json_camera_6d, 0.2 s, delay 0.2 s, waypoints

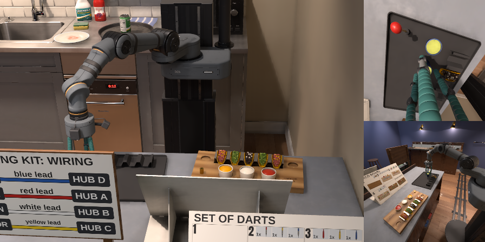R -346 166 1781, 3 91 41, -82 -22 53, 56. Base. Camera 1917, -3 -88 -48
{"arm": {"position": [-0.346, 0.166, 1.781], "rotation": [-0.576, 0.352, -0.737, -0.817, -0.220, 0.533], "gripper": 0.056}, "base": [0.000, 0.000, 0.000]}

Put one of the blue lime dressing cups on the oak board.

{"arm": {"position": [-0.346, 0.167, 1.782], "rotation": [-0.577, 0.351, -0.738, -0.817, -0.220, 0.534], "gripper": 0.034}, "base": [0.000, 0.000, 0.000]}
